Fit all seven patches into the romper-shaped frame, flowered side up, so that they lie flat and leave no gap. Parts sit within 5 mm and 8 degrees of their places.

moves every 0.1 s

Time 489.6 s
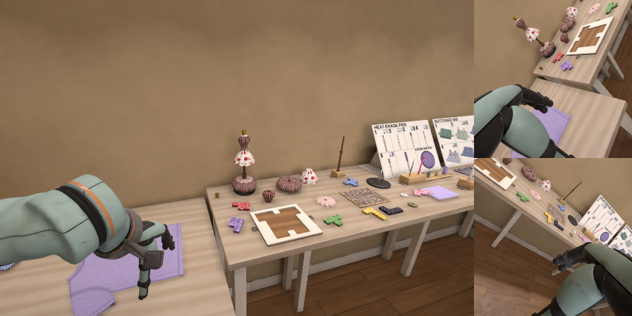C521 R642575298500600502514498599080t513490603i518589604m503589605e635566209 L465579323501600497488497401081t513510603i518411604m503410605e389547286 E507513

R499498499 L499499499
R499495498e500491497 L499495499e500492498
R499487498501500500500e500476492 L499487498e499477493
R499478497e500463490 L499479497501500500500e499467490
R498474496e499461493 L498474497e500467491
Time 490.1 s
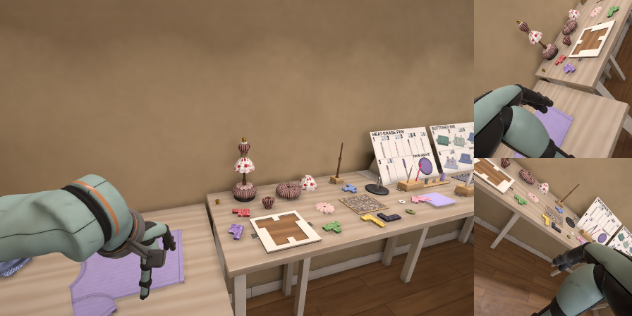C520 R642574301500600502514498599080t513490603i518589604m503589605e635563209 L466578326501600498488498401081t513510603i518411604m503410605e389544287 E507513

R498473498e499462496 L498473498e501469492
R499478500e499468497 L499479500e500474494
R499483501e499471497 L500484501e501478496
R499486501e499472497 L500487501e501479496
R499493500e499482498 L499493500e501486498
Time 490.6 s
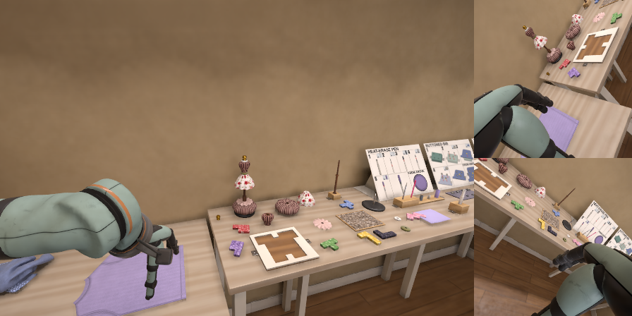C518 R643576306500600502514498599080t513490603i518589604m503589605e636556212 L467580332501600498488498401081t513510603i518411604m503410605e390540289 E507513

R499497499500500500500e500493500
Re500499501
L499499500
hold
hold
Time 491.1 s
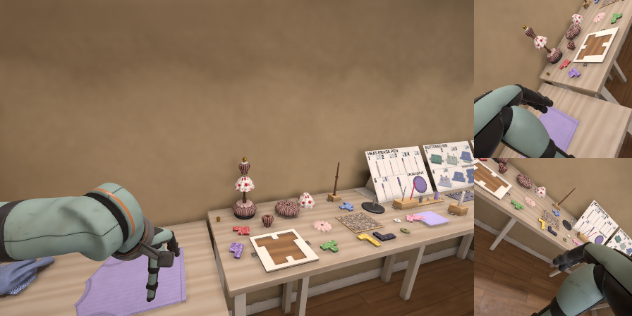C517 R643578307500600502514498599080t513490603i518589604m503589605e636556213 L467582333501600498488498401081t513510603i518411604m503410605e390541289 E507513

B501499500
B503495501
L499499499499500500500 B505491503
B507488504
L503498500500500500500 B510484504
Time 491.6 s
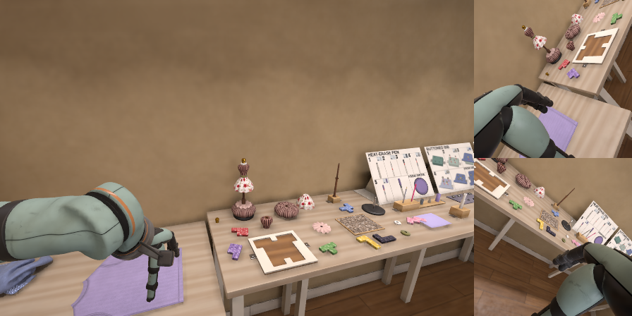C517 R643577307500600502514498599080t513490603i518589604m503589605e635556212 L467582333501600497488497401081t513510603i518411604m503410605e390541290 E507513

B513480505
L501498499 B515476507
B516472508
R501499499 B518469508
B521466509
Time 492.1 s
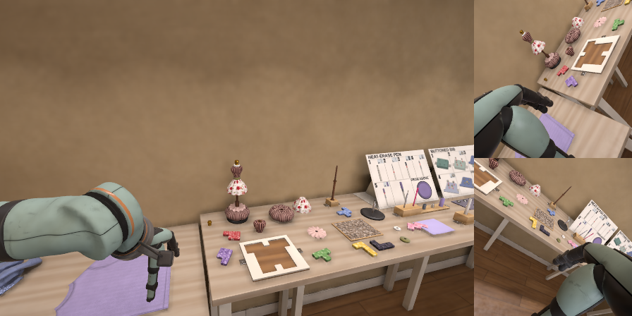C517 R643577307500600502514498599080t513490603i518589604m503589605e634556212 L467582332501600497488498401081t513510603i518411604m503410605e389541289 E507513

B523463510
B525460511
B527457512
B528454513
B530451513
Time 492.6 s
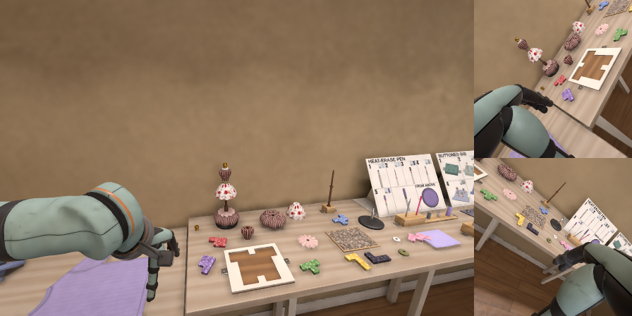C517 R643577307500600502514498599080t513490603i518589604m503589605e633556211 L467582332501600497488497401081t513510603i518411604m503410605e388541289 E507513

B531449513
B532447514
B534445515
B536444516
B536442516
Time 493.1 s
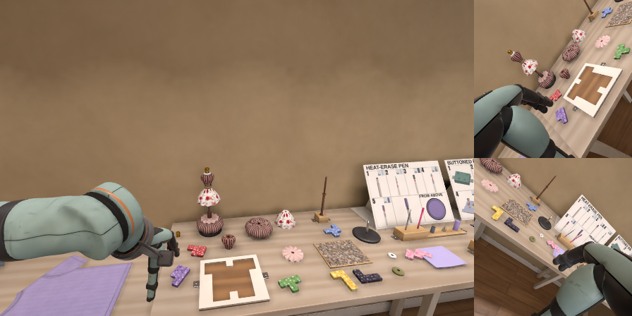C517 R643577308500600502514498599080t513490603i518589604m503589605e636556213 L467582333501600497488498401081t513510603i518411604m503410605e390541290 E507513

B536441516
B538440517
B538439517
B538438517
B539438517
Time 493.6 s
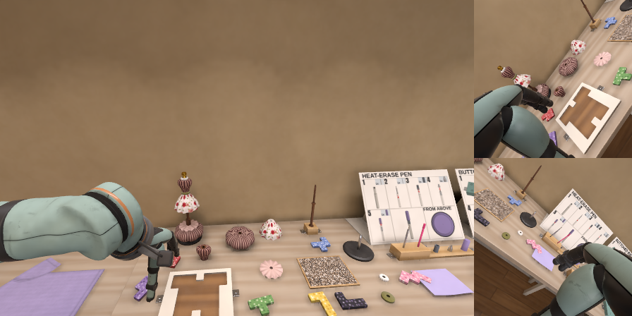C517 R643577307500600502514498599080t513490603i518589604m503589605e632556210 L467582332501600497488498401081t513510603i518411604m503410605e387541289 E507513

B539438517
B538438517
B538438517
B538439516
B537440516
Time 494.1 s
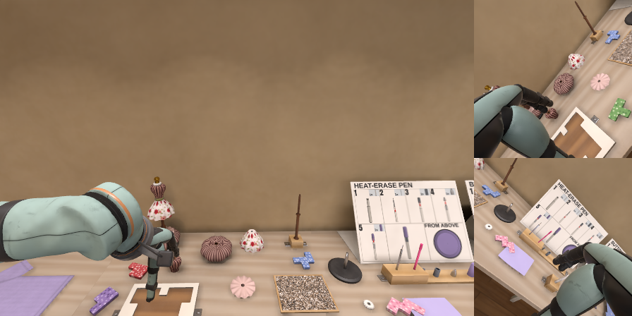C517 R643578307500600502514498599080t513490603i518589604m503589605e632556210 L467581332501600497488498401081t513510603i518411604m503410605e386541288 E507513

B536441516
B536443516
B535444515
B534446515
B532448515
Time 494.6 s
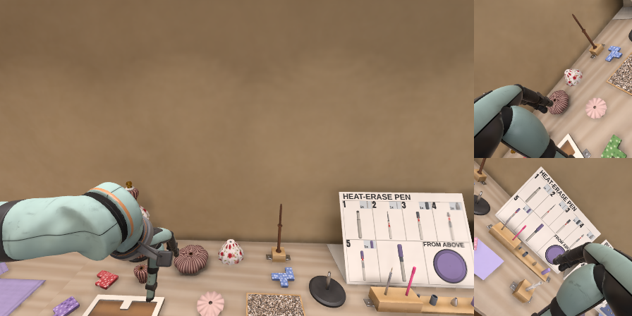C517 R643578307500600502514498599080t513490603i518589604m503589605e635556213 L466582332501600497488497401081t513510603i518411604m503410605e389541289 E507513

B531450514
B529453513
B527455512
B526458511
B525461511
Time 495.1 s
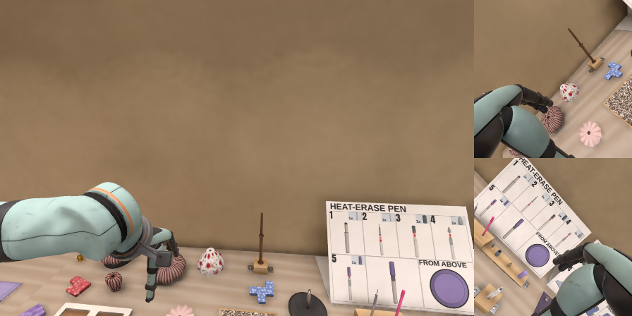C517 R642578307500600502514498599080t513490603i518589604m503589605e633556211 L466581332501600497488498401081t513510603i518411604m503410605e387541288 E507513

B522464510
B520467509
B518470508
B516474507
B514478506
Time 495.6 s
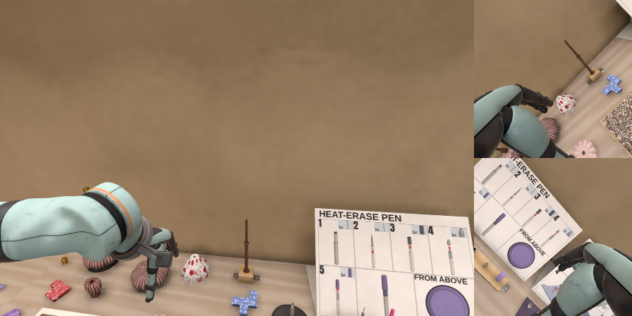C517 R642578307500600502514498599080t513490603i518589604m503589605e633556211 L466581332501600497488497401081t513510603i518411604m503410605e388540288 E507513

B511481505
B509485504
B507489503
B504493502
hold
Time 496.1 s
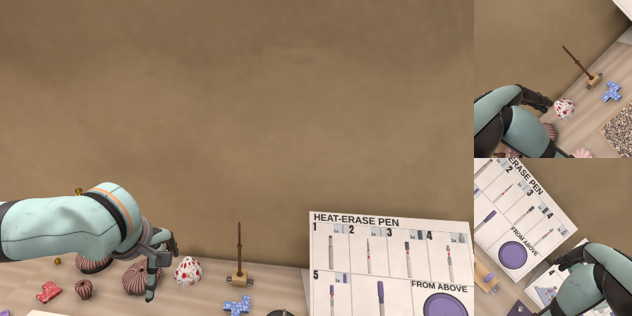C517 R642578307500600502514498599080t513490603i518589604m503589605e635556212 L466582332501600497488497401081t513510603i518411604m503410605e389540288 E507513

hold
hold
hold
hold
hold
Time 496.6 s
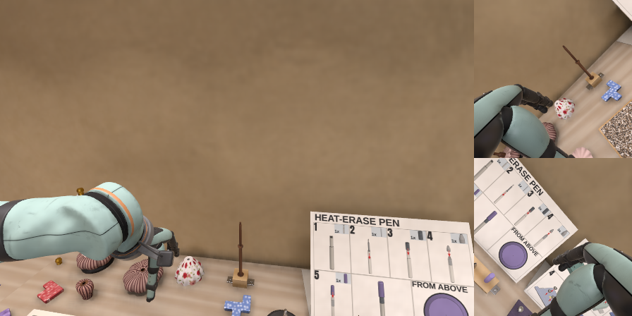C517 R643577307500600502514498599080t513490603i518589604m503589605e636556213 L467582332501600497488497401081t513510603i518411604m503410605e390541289 E507513

E508512
E525539
E545572
E561598
E567607
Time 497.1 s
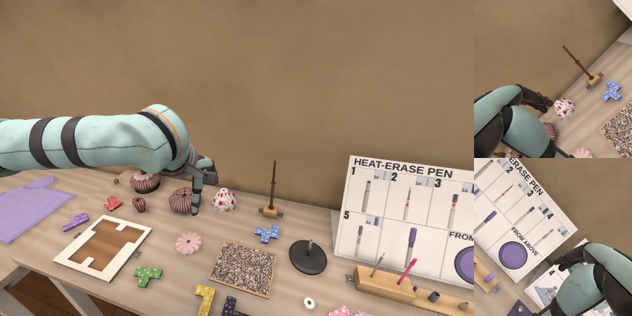C532 R654572285500600502530498596080t513490603i518589604m503589605e632550193 L484576338501600497472498404081t513510603i518411604m503410605e401535308 E516528

E560595
E541565
hold
hold
hold
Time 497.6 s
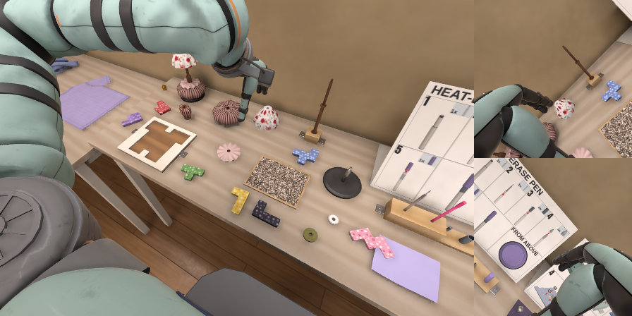C551 R663565255500600502550498587080t513490603i518589604m503589605e622543169 L509569343500600497452497412081t513510603i518411604m503410605e421528331 E529548

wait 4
Lm500502500
Li498500500m500517498
Li496500500m500540486
Li496500500m501547466
Li497500500m502534461
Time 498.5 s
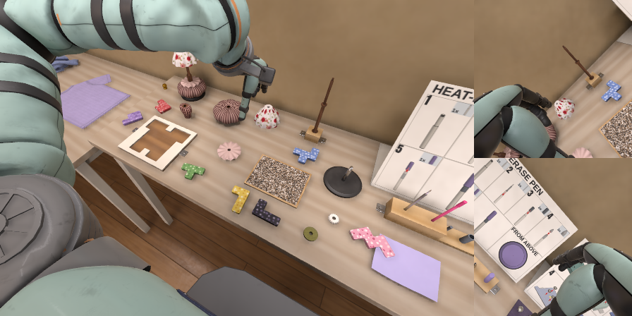C551 R663565254500600502550498587080t513490603i518589604m503589605e621543169 L509569343500600497452497412068t513510603i514411604m504449591e422528331 E529548

hold
Lm501503488
Lm500500496
R498498499 Lt500499500i500501500m500500498
R495498494 L499504497500504500500t500495501i500504501
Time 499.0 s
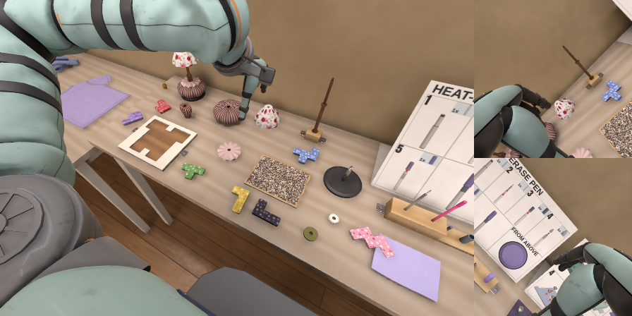C551 R663565254500600502550498587080t513490603i518589604m503589605e621543169 L509569343500600497452497412060t513510603i513412604m505463563e422528331 E529548

R490498487 L499511494500510500500t500497501i500503501
R491498487 L500520491500517500500t500493502i500507502
L502529487500523499500t500484503i500516503m500500498
L503534485500527499500t500496500i500504500m500500501
L503536483500530500500t500498499i500502499m500500501
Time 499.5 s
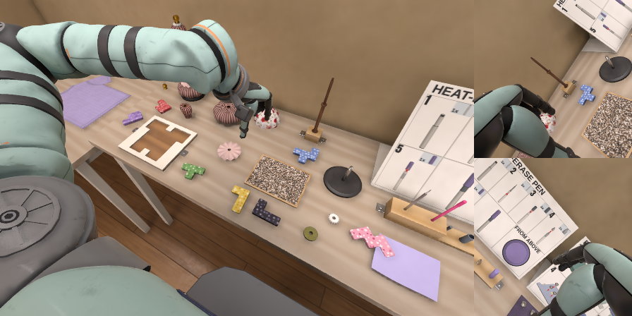C551 R661565251501600502550498587080t513490603i518589604m503589605e620547167 L511582337499600497424498435041t513497606i513425607m505463562e417537331 E529548

L503537482500532500500t500497498i500503498m500500501
L504537483499532499500t500492499i500509499
L505536483499531499500t500490500i500511500
L506538482500531500500t500491500i500506500
L505540482500532500500t500497500i500505500
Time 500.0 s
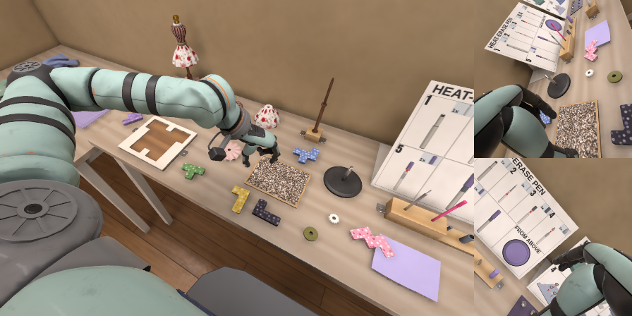C551 R661564251501600502550498587080t513490603i518589604m503589605e620547167 L514604326497600498401497490029t513490605i513433605m505463563e416552331 E529548

L503540482500532499500t500498500
L502538484500530499500t500501500
R498498499 L501536488500528500500t501488498i501512498m500500498
L500530492500522500500t500498500i499500500m500500499
L500524496500516500500i499497500m500500501
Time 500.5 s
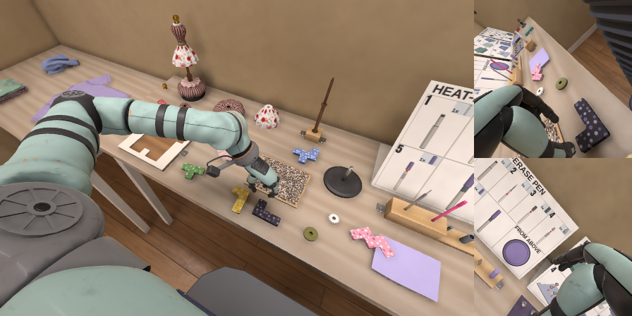C551 R661564250501600502550498587080t513490603i518589604m503589605e620547166 L515623318497600499408498540019t513484604i514441605m505463562e422566332 E529548

L500517498501509500500i499494501m500500501
L499511499
L498505500
hold
hold
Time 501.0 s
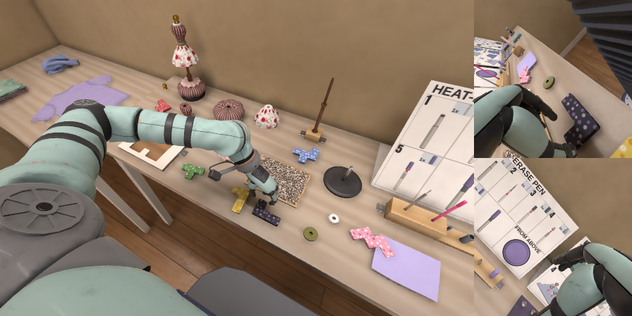C551 R661565250500600502550498587080t513490603i518589604m503589605e620547166 L515631317497600500413497550024t513486605i513435605m505463562e424570331 E529548

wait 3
R498497499 L499498499
R497496499 L498497499
hold
hold
L499498499500501500500t500499500i500501500
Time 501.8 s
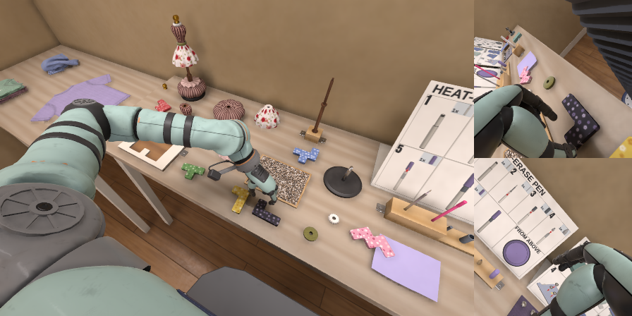C551 R660564250501600502550498587080t513490603i518589604m503589605e620547166 L515630317497600500413497550024t513486605i513435605m505463562e424569331 E529548

L499494496500505500500
L499490493500511499500
L498490486500518499500
L496492478500525500500
L496495473500530501500
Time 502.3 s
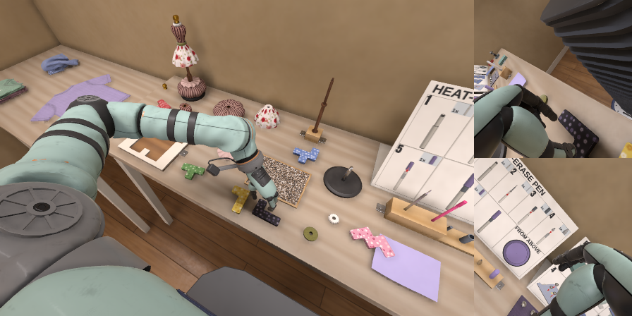C551 R660564250501600502550498587080t513490603i518589604m503589605e620547166 L514627311498600501430498571023t513485605i513436605m505463562e427568333 E529548

L496497471500532500500t500501500i500499500
L496498470499532500500
L495498469499532501500
L495498469500533500500
L495498470500532500500
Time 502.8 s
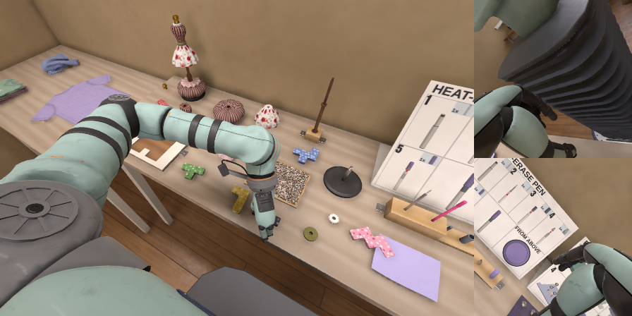C551 R660564250501600502550498587080t513490603i518589604m503589605e620547166 L511626294499600502485498599024t513486605i513435605m505463562e440571336 E529548

L495498472500530501500
L496499475500527500500
L497500479500521500500
L497501484500514500500
L497504491500507500500
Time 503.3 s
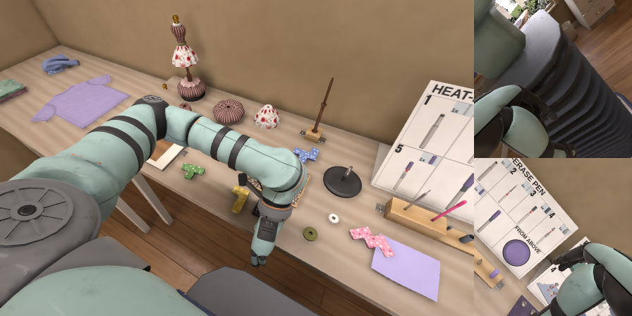C551 R660564250500600502550498587080t513490603i518589604m503589605e620547166 L508626282500600503528497596024t513486605i513435605m505463562e454572336 E529548

L498507497
L499505499
L499501500
hold
hold
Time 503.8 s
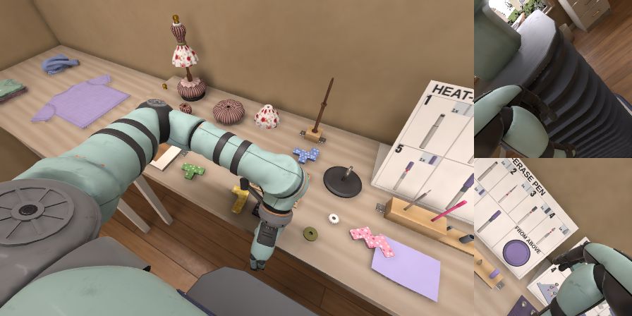C551 R660564250500600502550498587080t513490603i518589604m503589605e620547166 L508629281499600503532498595024t513486605i513435605m505463562e455574335 E529548

L499497500500495500500
L499496501500489500500
L500496502500482500500
L500497502500475500500
L500498503500471499500
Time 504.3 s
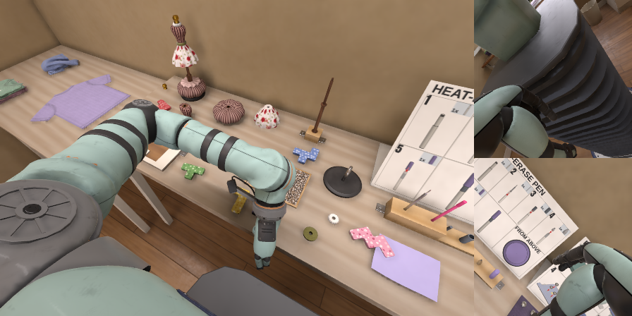C551 R660564250500600502550498587080t513490603i518589604m503589605e620547166 L509628282498600503499497600024t513486605i513435605m505463562e448574335 E529548

L500499504499470499500
L500499504499471500500
L500499504500473500500
L500498503500478499500
L500499503500483499500
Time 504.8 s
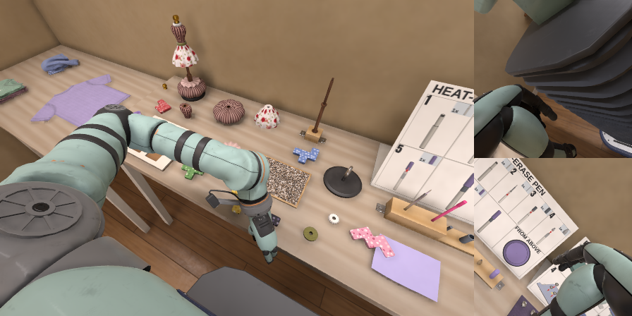C551 R660564250500600502550498587080t513490603i518589604m503589605e620547166 L511628284498600501451498587024t513486605i513435605m505463562e435575333 E529548

L501502503500491500500
L501503502500497500500
L500502501
hold
hold
hold
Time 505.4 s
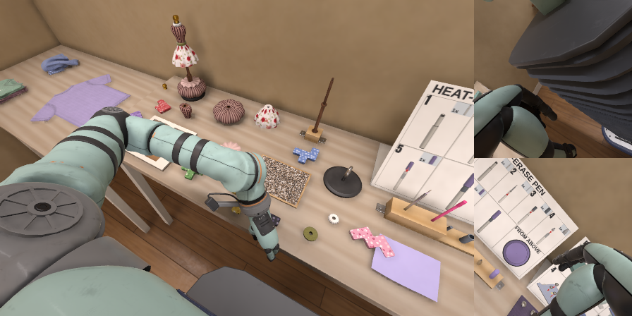C551 R660564250500600502550498587080t513490603i518589604m503589605e620547166 L512629285498600501446498584024t513486605i513435605m505463562e433575332 E529548

L499496506500498500500
L500493514500494500500
L500495524500490500500
L499498532500486500500
L500500536501483500500
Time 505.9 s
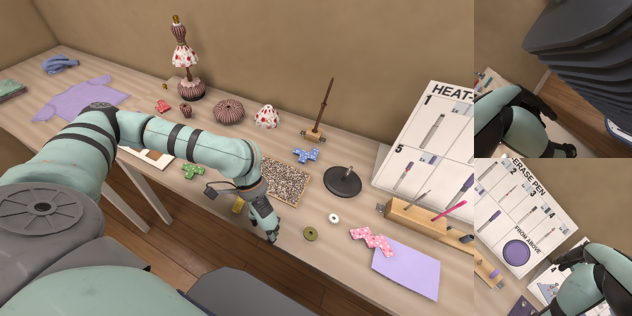C551 R660564250500600502550498587080t513490603i518589604m503589605e620547166 L513627295497600500434498575024t513486605i513435605m505463562e428572332 E529548

L502500538501483500500
L503500536500484500500
L502500532501485500500
L501501526501488499500
L500502518501492499500
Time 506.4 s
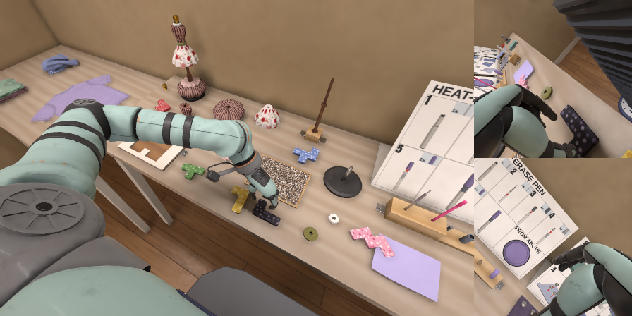C551 R660564250500600502550498587080t513490603i518589604m503589605e620547166 L515628314497600499415498553024t513486605i513435605m505463562e424569331 E529548

L499505509
L499506502500499500500
L499503499
hold
hold
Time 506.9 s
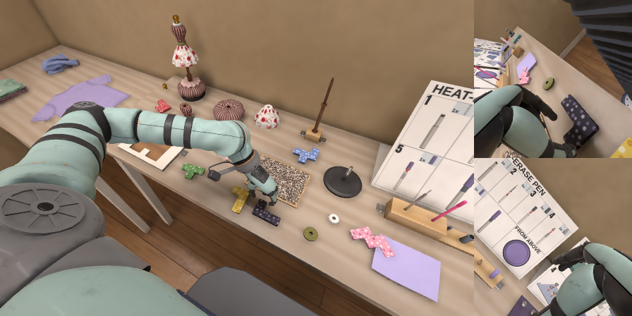C551 R660564250500600502550498587080t513490603i518589604m503589605e620547166 L515631317497600499414498550024t513486605i513435605m505463562e423571331 E529548

L499506498
L499512498
L499514499
L499513499
L499509500
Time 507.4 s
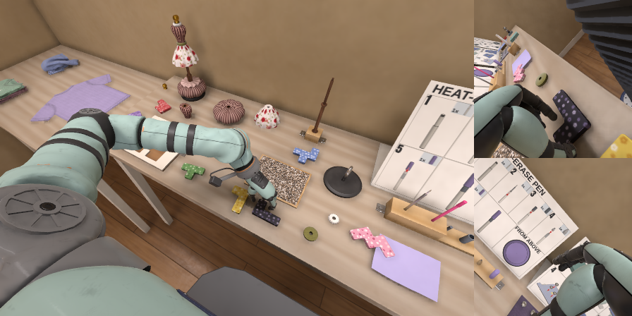C551 R660564250500600502550498587080t513490603i518589604m503589605e620547166 L515637316497600500414498551024t513486605i513435605m505463562e424574330 E529548

L499505500t500497500i500503500
L499502499t500491500i500509500
Lt500488500i500512500
Lt500497499i500503499
Lt500492498i501508498m500500498
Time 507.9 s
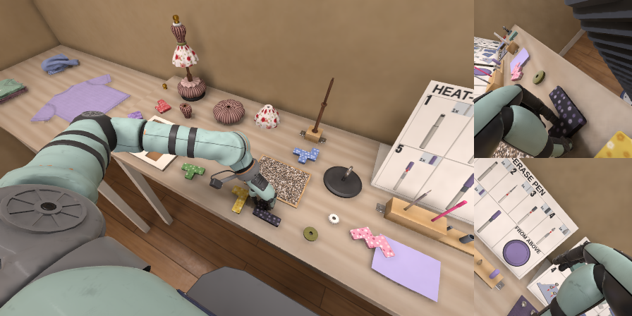C551 R660564250500600502550498587080t513490603i518589604m503589605e620547166 L515639316497600500414498551012t513478605i513443606m505463562e424575329 E529548

Lt501489497i502511497m500500497
hold
L499496500m500500497
L499492500
L499488499m500500497
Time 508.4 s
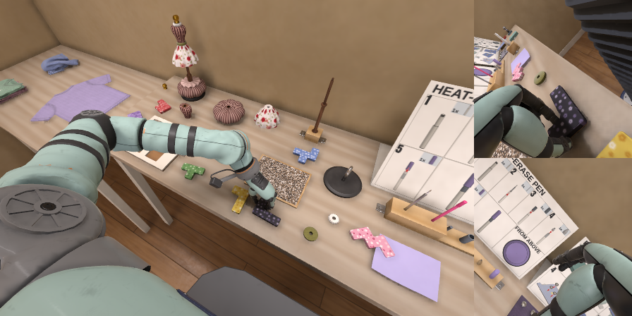C551 R660564250500600502550498587080t513490603i518589604m503589605e620547166 L515637316497600500414498551011t513477604i513445605m505463558e424575330 E529548

L498486499
L498488500
L499491500m500500498
hold
hold
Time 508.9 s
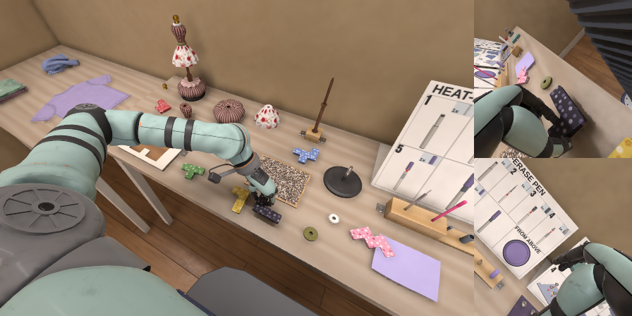C551 R660564250500600502550498587080t513490603i518589604m503589605e620547166 L515632316497600500414498551011t513477604i513445605m505463555e424572331 E529548

Lm500500498
hold
L499497500500499500500
L497493502500495500500
L493489505500489500500m500499499
L487491511500481500500e480493493
